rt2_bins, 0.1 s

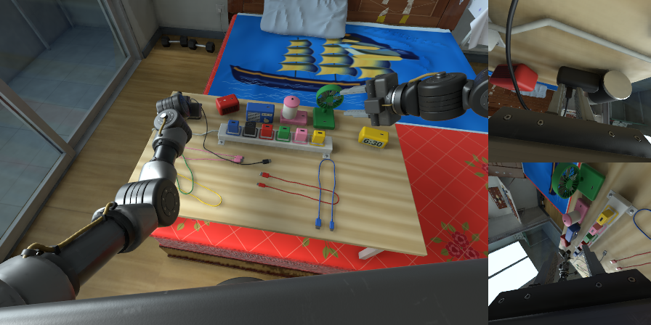R 573 -327 1007, 65 44 -62, -57 -27 -78, 47. L 788 131 814, 71 -10 -70, 15 99 0, 21. Base. Head -5 57. Camera 120 -7 1448, 55 -5 -84, -9 -100 0

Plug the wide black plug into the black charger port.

0 128 128 128 128 128 128 145 126 128 130 128 128 128 206 128 128 128 128 128
